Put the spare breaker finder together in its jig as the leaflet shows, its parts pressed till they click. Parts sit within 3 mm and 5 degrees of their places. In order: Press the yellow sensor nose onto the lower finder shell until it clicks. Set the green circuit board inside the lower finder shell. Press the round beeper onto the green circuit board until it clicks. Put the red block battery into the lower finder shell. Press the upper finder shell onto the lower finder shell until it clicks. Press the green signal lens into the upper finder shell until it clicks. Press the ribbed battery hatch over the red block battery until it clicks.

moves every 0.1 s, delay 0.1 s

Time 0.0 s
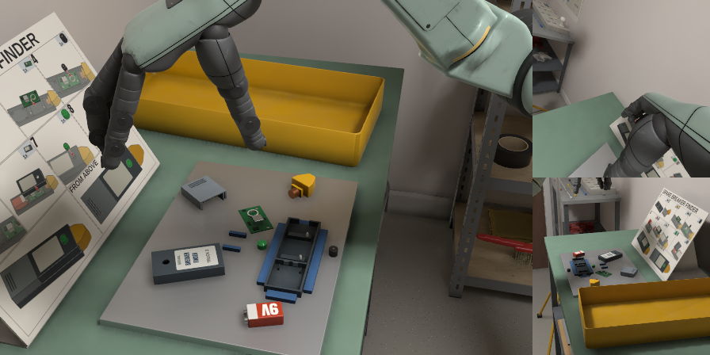C534 R479577379500600500402500482115t519487648i527625649m505626650r484626645e573571410

hold
Rm500498500
Ri497500500m500477498r500488501
Ri495500500m501448482r500451492
Ri493500499m502436455r502430465
Rm502455450r503442438
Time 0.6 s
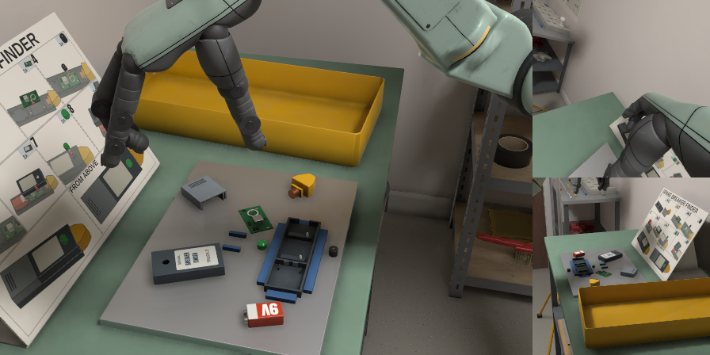C534 R479577379500600500402500482098t519487648i523624649m506584639r483590643e573571410

Rm502481465r503474446
Rm501496487r501495471
Rm500498492r500500491
Ri500501500m500500494
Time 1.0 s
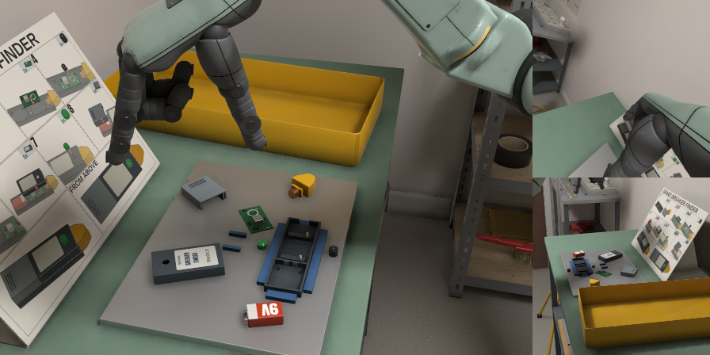C534 R479577379500600500402500482081t520487647i520621650m508553595r486548581e573571410

R502502503500501500500t500503501i500497500m500500496
R504505509500503500500t500507501i500493500
R507510517500506500500t500510501i500491500
R511514524500509500500t500511500i500491500
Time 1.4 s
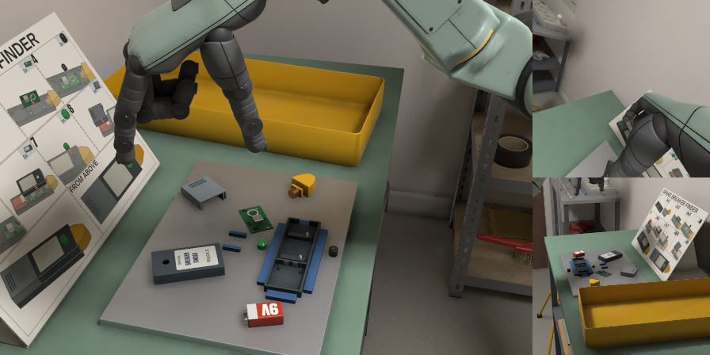C534 R480579381500600500401500485072t520492649i520615650m508553590r486549580e575572411

R515519531500512500500t500510500i500490500
R517522537500513500500t500510500i500490500
R517523539500514500500t500510500i500489500
R517524539500514500500t500511500i500489500
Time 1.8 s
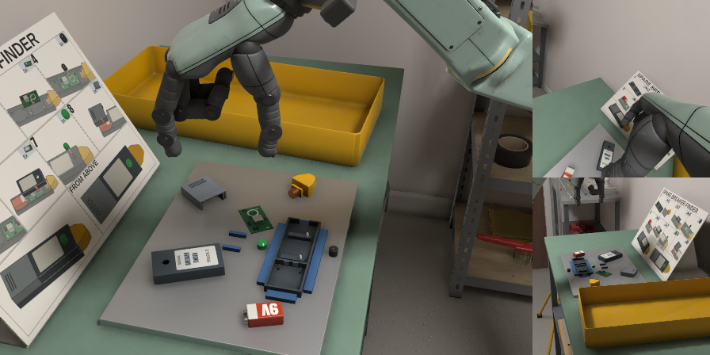C534 R487587396500600499400500504053t520505649i520602650m508553590r486549580e584579416

R517524540501515499500t500511500i500489500
R518524539501515499500t500510500i500495500
R518523539501514500500t500510500i500495500
R518523540501514500500t500504499i500493499m500500499
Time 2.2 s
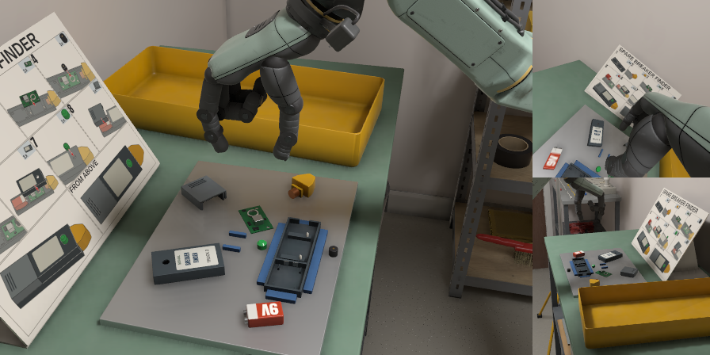C534 R495598413500600499403500526034t520519649i520591650m508553590r486549580e596585422

R518524539500514500500t501518497i502477496m500500497r500500497
R517524539500515500500t500499500i499500500m500500501r500500501
R517524539501515500500t500500501i500503501m500500501r500500501
R517524539501514500500t499494501i498511501
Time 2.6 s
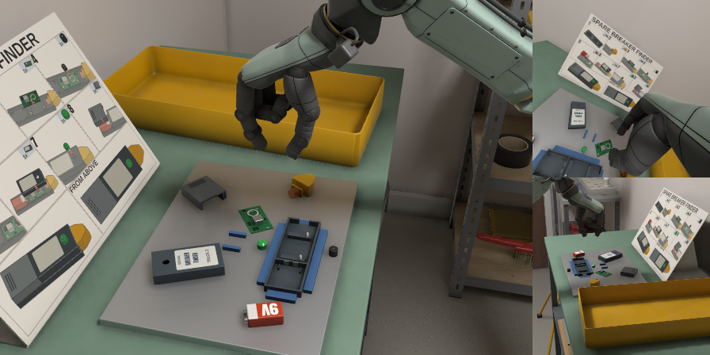C534 R503608430500600499411500547020t520527648i520581649m508552589r487548579e608588426

R517524538501514499500i499504500
R516524535501513499500
R514525531501512500500
R512524527501510500500
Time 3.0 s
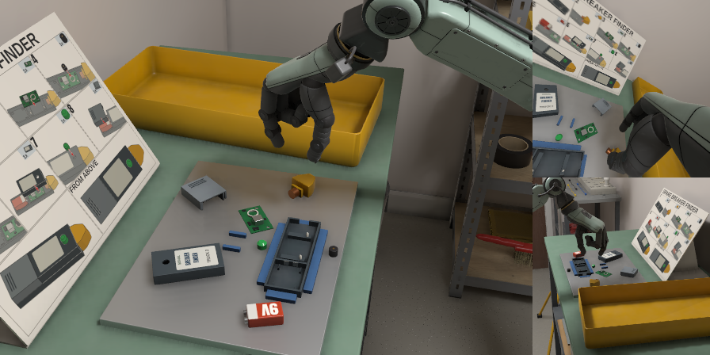C534 R510619446500600499423501564027t519524648i519587650m508552589r486549580e617590429

R510526521501508500500
R507528515501505500500
R504525508500503500500
R501518503
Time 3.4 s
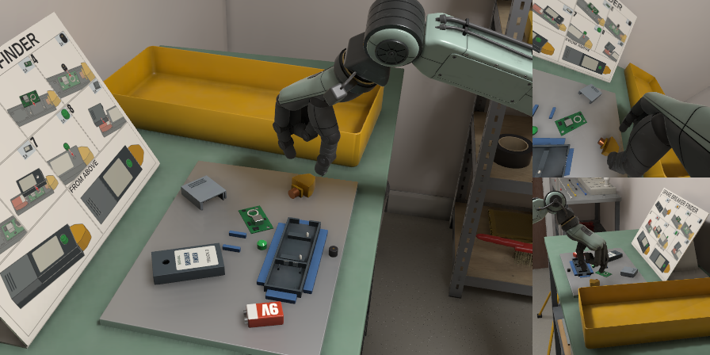C534 R515631455501600500430501571027t519524648i519588650m508552589r486549580e622590429

R500511500
hold
hold
R500500500
